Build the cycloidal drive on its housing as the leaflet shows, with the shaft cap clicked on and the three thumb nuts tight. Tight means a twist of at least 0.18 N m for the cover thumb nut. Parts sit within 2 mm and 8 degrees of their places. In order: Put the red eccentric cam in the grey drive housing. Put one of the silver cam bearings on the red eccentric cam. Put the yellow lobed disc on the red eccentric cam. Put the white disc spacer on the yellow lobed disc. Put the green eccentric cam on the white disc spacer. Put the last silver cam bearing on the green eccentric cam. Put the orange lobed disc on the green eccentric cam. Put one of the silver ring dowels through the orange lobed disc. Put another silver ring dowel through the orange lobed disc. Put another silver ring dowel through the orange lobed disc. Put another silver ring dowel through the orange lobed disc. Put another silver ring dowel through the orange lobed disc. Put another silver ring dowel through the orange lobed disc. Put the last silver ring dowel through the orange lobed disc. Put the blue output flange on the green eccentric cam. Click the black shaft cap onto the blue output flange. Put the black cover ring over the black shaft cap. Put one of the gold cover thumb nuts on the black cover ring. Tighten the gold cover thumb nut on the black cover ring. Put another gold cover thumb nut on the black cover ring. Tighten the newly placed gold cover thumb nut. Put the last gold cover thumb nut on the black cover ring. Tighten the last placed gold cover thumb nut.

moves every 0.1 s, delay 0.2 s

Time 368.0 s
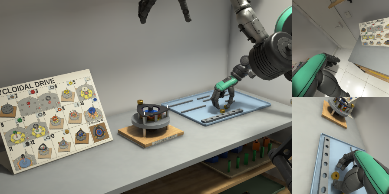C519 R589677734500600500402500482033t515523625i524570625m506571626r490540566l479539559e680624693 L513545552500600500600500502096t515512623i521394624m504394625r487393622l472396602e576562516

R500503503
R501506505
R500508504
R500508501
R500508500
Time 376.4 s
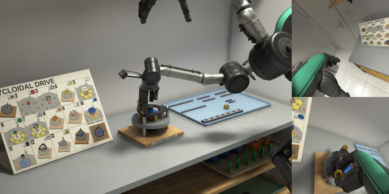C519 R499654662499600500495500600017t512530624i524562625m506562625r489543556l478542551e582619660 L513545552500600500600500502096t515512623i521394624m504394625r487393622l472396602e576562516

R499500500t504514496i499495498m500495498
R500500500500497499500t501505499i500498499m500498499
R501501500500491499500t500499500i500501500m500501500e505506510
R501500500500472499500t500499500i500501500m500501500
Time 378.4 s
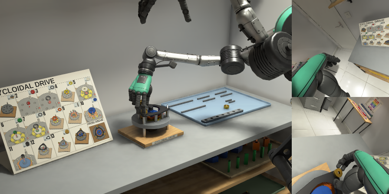C519 R499654662500600500482500402029t515525624i524569625m506569625r490540566l479539559e582607688 L513545552500600500600500502096t515512623i521394624m504394625r487393622l472396602e576562516

hold
hold
hold
R500500500501501500500t500505500i500495500m500496500
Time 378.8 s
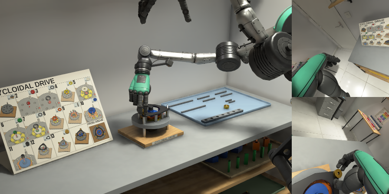C519 R499654662500600499487499401029t515525624i524569625m506569625r490540566l479539559e581606687 L513545553500600500600500502096t515512623i521394624m504394625r487393622l472396602e576562516

R500500500501502500500
R501500500500502500500i500495500
Rt500504500i500497500m500496500
R500500500500504500500t501499500i500500499m500496501
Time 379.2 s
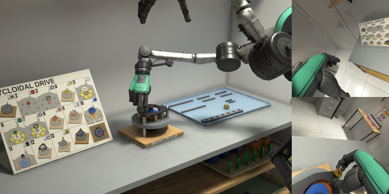C519 R499654662500600500485500401022t515528624i524565626m506565625r490540566l479539559e582607688 L513545552500600500600500502096t515512623i521394624m504394625r487393622l472396602e576562516

R500500500500510500500t501499500
R501500500500527500500t501504499i499497499m500500499
R501499501499545500500t501512497i499494499m500498498r500501499l500500499
R502499501499554500500t501517495i499491498m500496497r500500497l500500497
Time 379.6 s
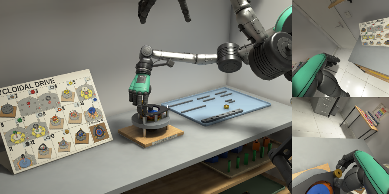C519 R499654662500600500474500404021t515527625i524565625m506562626r490540566l479539559e586611691 L513545552500600500600500502096t515512623i521394624m504394625r487393622l472396602e576562516

R502499500499556501500t502518495i499490498m500493497
R501499499499556501500t502516495r500500497
R501499499499556500500m500492497r500500497l501501498
R500499498499556500500i498490497l501501498e502517480
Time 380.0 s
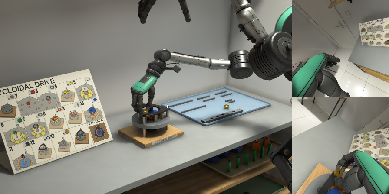C519 R500654662500600500413500450017t514531624i524564625m506563625r490540563l479539557e600620698 L513545553500600500600500502096t515512623i521394624m504394625r487393622l472396602e576562516

R500499499500556500500t504515496r500500497l501501498
R500499499500557500500t504516495r500501497l500500498
R500499499500557499500
R500499499500557499500m500494497r500501497l500500498
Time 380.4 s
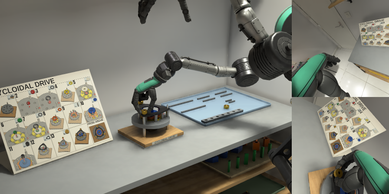C519 R500654662500600499404500530017t514531624i525563626m506563625r490540560l479540554e598626688 L513545553500600500600500502096t515512623i521394624m504394625r487393622l472396602e576562516

R500499499500556499500
R499499499500556499500
R499499499501553498500t504517495r500501499l500501499
R500499499501534498500
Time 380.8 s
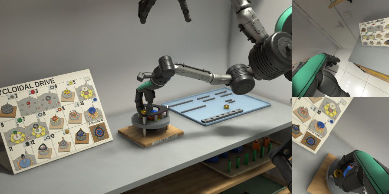C519 R500654662499600498457501590017t514530624i524563625m506562624r490541557l479540552e587624668 L513545552500600500600500502096t515512623i521394624m504394625r487393622l472396602e576562516

R500499499501513499500
Rt505517495r499501499l500501499
hold
R500499500500499499500t504513497i498494498m500495499
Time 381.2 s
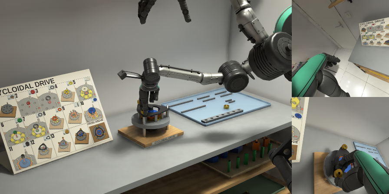C519 R500654662499600500496500600017t513530624i524562625m506562624r490542556l478541551e582619661 L513545552500600500600500502096t515512623i521394624m504394625r487393622l472396602e576562516

R500499500500497499500t501505499i499498499m500499499r501500500l500499500e500500506
R500500500500491499500t500499500i500501500m500501500l500499501
R500500500500473499500t500499500m500501500
R501499500500454499500t500498500i500502500m500502500
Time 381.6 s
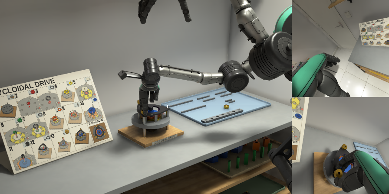C519 R500654662499600500493500600019t513529624i524563625m506563625r490542556l478542551e583620663 L513545552500600500600500502096t515512623i521394624m504394625r487393622l472396602e576562516

R502500501501445499500t500498500i500503500m500502500
R501500500501443500500t499497500i500504500m500504500e529510548
R501500500500442500500m500502500
R501499500500442499500t500498500i500502500m500502500r500498502l501500501
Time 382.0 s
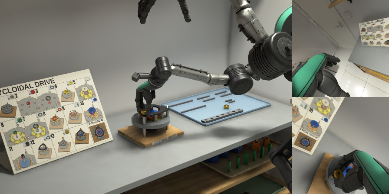C519 R500654662500600500434500575024t513527624i524566625m506565624r491542556l478541552e594627680 L513545552500600500600500502096t515512623i521394624m504394625r487393622l472396602e576562516

R500499500500443500500t501500500r500498506l500500503
R499499500500443500500t502500500l501498505
R500500501500443500500m500501501l500499503
R499499502499443500500r499500502l501498504
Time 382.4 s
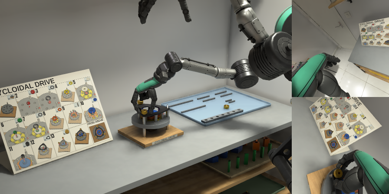C519 R500654662500600501400500501028t513525624i524568625m506568625r491540560l478541553e601623695 L513545552500600500600500502096t515512623i521394624m504394625r487393622l472396602e576562516

R498500501499443500500r499500502
R498499501499444500500l501499503
R498499500499444499500r500500502
R499499499499447499500r500500502
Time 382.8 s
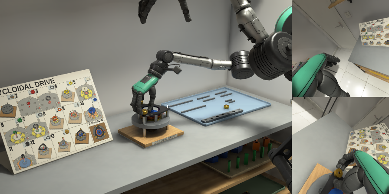C519 R499655662500600501433501426029t515525624i524568625m506569626r490540563l479539558e593615696 L513545553500600500600500502096t515512623i521394624m504394625r487393622l472396602e576562516

R500498498499466500500r500500502
R500498499500487500500
hold
R501499500500500500500
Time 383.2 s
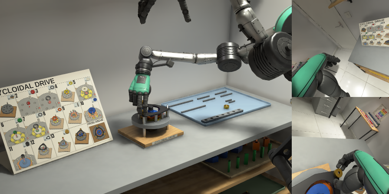C519 R499654662500600500487500401029t515525624i524568625m506569626r490540565l479539559e581606688 L513545552500600500600500502096t515512623i521394624m504394625r487393622l472396602e576562516

R501500500t500503500i500498500m500497500
R500500500500501500500t500506500i500495500m500494500
R500500499500502500500
R501500500500502500500t500505500i500495500m500494500
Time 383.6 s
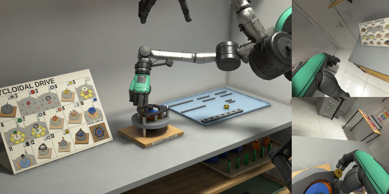C519 R499654662500600500487500401026t515526624i524568625m506567626r490540566l479539559e581606688 L513545553500600500600500502096t515512623i521394624m504394625r487393622l472396602e576562516

R501500500500502500500t501500500i499500500m500494500
R501500500500504500500t501504499i499498500m500498499
R501500500500508500500t502511497i499495498m500495497r500500498l500501499
R501500501500525500500t502519495i499492498m499493496r500500497l501500497
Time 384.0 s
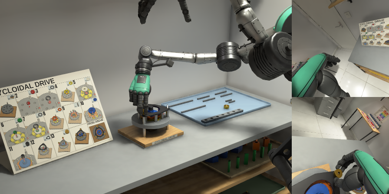C519 R499654662500600500484500401021t514528625i524564626m506562627r490540566l479539559e582607689 L513545552500600500600500502096t515512623i521394624m504394625r487393622l472396602e576562516

R501500501499544500500t503519494i499492497m499492496
R502499501499554500500i499492498m499492497r500500497l501500497
R502499500499556500500r500500497
R501499499499556501500i498490497m500491496l500500498
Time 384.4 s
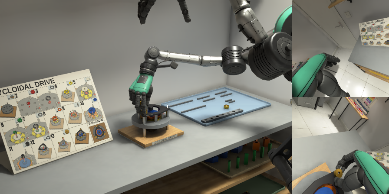C519 R499654662501600500442501419017t514531624i524564625m506562625r490540563l479539557e594616697 L513545552500600500600500502096t515512623i521394624m504394625r487393622l472396602e576562516

R501499498500556501500t503515495r500500497l500500498
R501499498500556500500
R500499499500556500500r500501497l500501498
R500499499500556500500
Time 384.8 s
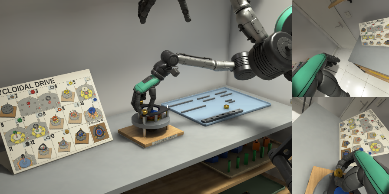C519 R500655662500600500401500487017t514531624i524564625m506563625r490540560l479539554e600622697 L513545553500600500600500502096t515512623i521394624m504394625r487393622l472396602e576562516

R500499499500556500500
R500499499500557500500t504517495m500492497r500501499l500501499
R500499499501557499500
R500499499501557499500
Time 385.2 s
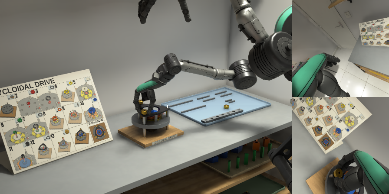C519 R500655662500600498423501564017t514530624i524564625m506562625r490541558l479540552e593626681 L513545552500600500600500502096t515512623i521394624m504394625r487393622l472396602e576562516

R500499499500554499500r499501499l500501499
R500499499501535499500
R500499499501514499500
R501499500
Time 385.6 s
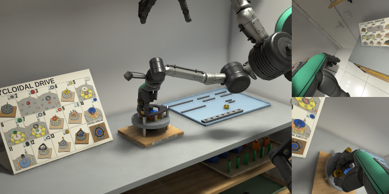C519 R500654661499600499490501600017t514530624i523563625m506562625r490542557l478541551e582619663 L513545552500600500600500502096t515512623i521394624m504394625r487393622l472396602e576562516

Rt502512497i499493498m500495498r500501499
Rt502510498i499495499m500496499
R500499500500497500500t500504499i500498499m500499499
R500500500500492500500t499500500i500501500m500501500r500499500
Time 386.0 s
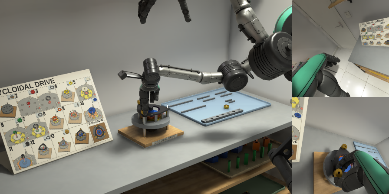C519 R500654662500600500496500600018t515530624i524563625m506562625r490542556l478542551e582619662 L513545552500600500600500502096t515512623i521394624m504394625r487393622l472396602e576562516

R500500501500475500500t500499500m500501500
R500499501501456500500t500498500i500501500m500502500e524518538
R501500501501446500500t500498500i500502500m500502500
R501500500500443500500t500496500i500504500m500504500
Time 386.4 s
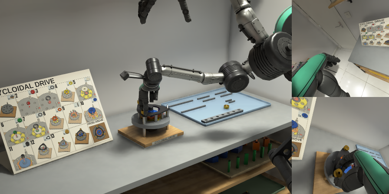C519 R500654662500600500471500596021t514528625i524565625m506563625r490542556l478542551e587623671 L513545552500600500600500502096t515512623i521394624m504394625r487393622l472396602e576562516

R501500500500443500500t500497500i500503500m500503500
R500499500500443500500m500503500r500498502l500499501
R500499501500443500500r500499506l501498505e516488540
R499499501500444500500l500499504
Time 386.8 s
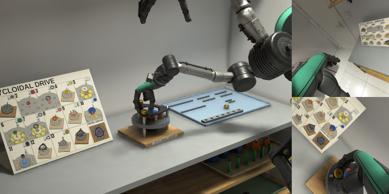C519 R500655662501600500410500543028t514525625i524568625m506567625r490542556l478542551e598625689 L513545553500600500600500502096t515512623i521394624m504394625r487393622l472396602e576562516

R499499501499444500500t501500500m500501500r500500504l500499503
R499498501499444500500r500500502l501498503
R498498502499444501500r500500502l501498503
R498499501499444500500r500500502
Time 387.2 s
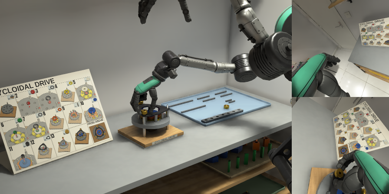C519 R500655662501600502408502462029t515524625i524569625m506568625r490540562l478540555e599618699 L513545553500600500600500502096t515512623i521394624m504394625r487393622l472396602e576562516

R498500500499444500500r500500502
R498499499499447500500r500500502l500501501
R500498499499464500500r500500502
R501498499499484499500l500501501
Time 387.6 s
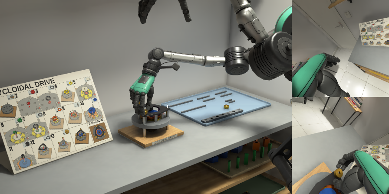C519 R499655662500600501465501406029t515524625i524569625m506569625r490540564l479538558e585609691 L513545553500600500600500502096t515512623i521394624m504394625r487393622l472396602e576562516

hold
R500499501500500500500
Rt500502500i500498500m500499500
R500500500500502500500t500506500i500495500m500495500
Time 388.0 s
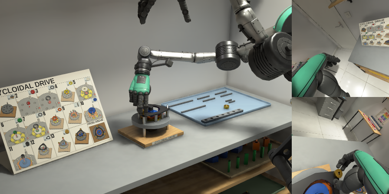C519 R499654662500600499488500401029t515524625i524569625m506569625r490540566l478539559e581606688 L513545552500600500600500502096t515512623i521394624m504394625r487393622l472396602e576562516

R500500500500503500500i500495500
Rt500505500i500495500m500495500
R500499500500501500500t500500499i500499500m500495500
R501500500500503500500m500495500
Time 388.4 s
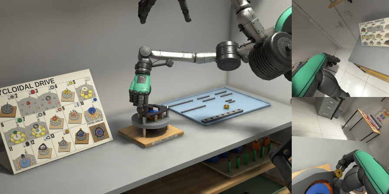C519 R499654662500600500486500401021t515529625i524565626m506565625r490540566l478539559e582606689 L513545552500600500600500502096t515512623i521394624m504394625r487393622l472396602e576562516

R501500500500508500500t500507498i499496499m500498499
R500500501500524500500t501514497i499494498m500497498r500500497l501500498
R501500501500543500500t502517496i499492498m500495497
R502499501500553500500t502514497r500500497l501501497
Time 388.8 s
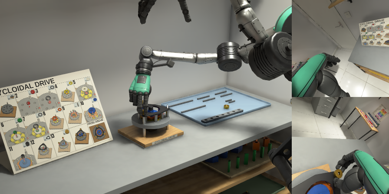C519 R499654662500600500476500403020t515528624i524564626m506563626r490540566l478539559e586610692 L513545552500600500600500502096t515512623i521394624m504394625r487393622l472396602e576562516

R502499500499555500500t503514496i498491497m500494497r500500497
R501499499499555501500t504515496i498489497m500492497r500500497l501500498
R501499498499556501500t504516495l500500498
R501499498500556500500r500500497l500500498
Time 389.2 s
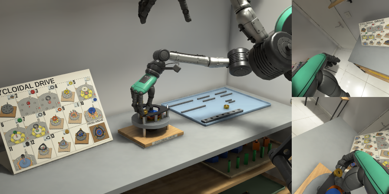C519 R500655662501600500415501447017t514531624i524565626m506563625r490540562l479540556e599617700 L513545553500600500600500502096t515512623i521394624m504394625r487393622l472396602e576562516

R501499498500556500500l500500498
R500499499500556500500
R500499499500557500500r500501498l500501498
R500500499500557500500
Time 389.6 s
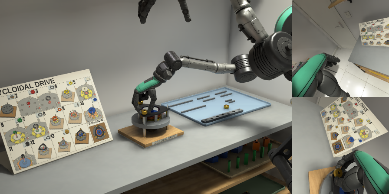C519 R500655662500600499403500526017t514531624i524564626m506563625r490540559l479540554e598623692 L513545553500600500600500502096t515512623i521394624m504394625r487393622l472396602e576562516

R500500499501557499500
R499500499501557499500t504517495m500494497r500501499l500501499
R499500499500555499500
R500499499501537499500
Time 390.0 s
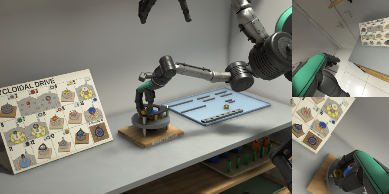C519 R500654662499600499454501589017t514531624i524564626m506562625r490541557l478541552e587623672 L513545552500600500600500502096t515512623i521394624m504394625r487393622l472396602e576562516

R500499499501516499500r499501499
hold
Rt505516495i498491497m500495498r500501499
Rt505514496i498492497
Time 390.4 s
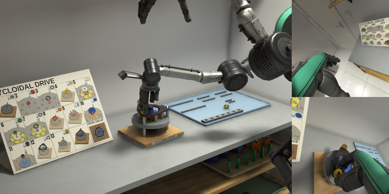C519 R500654661499600500496500600017t514530624i524563626m506562625r490542556l478542551e581618663 L513545552500600500600500502096t515512623i521394624m504394625r487393622l472396602e576562516

R500500500500497499500t502506499i499497499m500498499
R500500500500493499500t499500500i501500500m500501500
R500500501500477500500t499499500i500501500
R500500501501457500500t499498500i500501500m500502500e523517537
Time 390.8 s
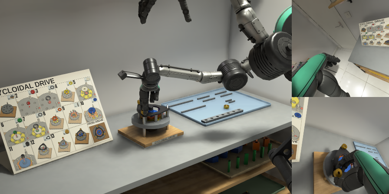C519 R500654661500600500493500600018t515530624i524564626m506562625r490542556l478542551e582619664 L513545552500600500600500502096t515512623i521394624m504394625r487393622l472396602e576562516

R500500501501446500500t500498500i500502500m500502500
R501500500500444500500t500496500i500505500m500505500r500499501
R501500500500443500500t501496500i500504500r500499502l500499501
R500499500500443500500t501498499r500498506l501498505e523495545
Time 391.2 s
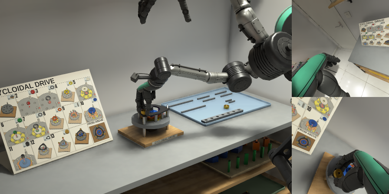C519 R500654662500600500436500577023t514527625i524566626m506565625r490542556l478542551e593625681 L513545552500600500600500502096t515512623i521394624m504394625r487393622l472396602e576562516

R500499501500443500500t501500500i499500500l500499504
R500499501499443500500l500499503
R500499501499444500500r500500502l500500502
R499498502499446501500r500500502
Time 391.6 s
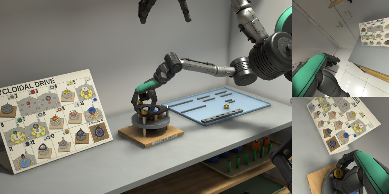C519 R500655662501600501400501504029t515525624i524569626m506568625r490540561l478540555e600621697 L513545552500600500600500502096t515512623i521394624m504394625r487393622l472396602e576562516

R498499501499447500500l500500502
R498499501499447500500r500500502l500500502
R498500500499446500500r500500502
R498500500499446500500r500500502
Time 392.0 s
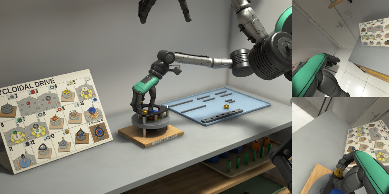C519 R500655662501600501427501431029t515525625i523569626m506569625r490540564l478540557e594614698 L513545553500600500600500502096t515512623i521394624m504394625r487393622l472396602e576562516

R499499499499458500500l501500501
R500498499500479500500l501499501
hold
hold
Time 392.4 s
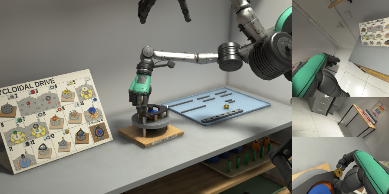C519 R499655662500600500486500401029t515525625i523569626m506569625r490540566l479540559e581606689 L513545552500600500600500502096t515512623i521394624m504394625r487393622l472396602e576562516

R501499500500500500500
R500499500500501500500t500506500i500494500m500496501
R500500500500502500500
R500500500500502500500t500506500i500493500m500495500
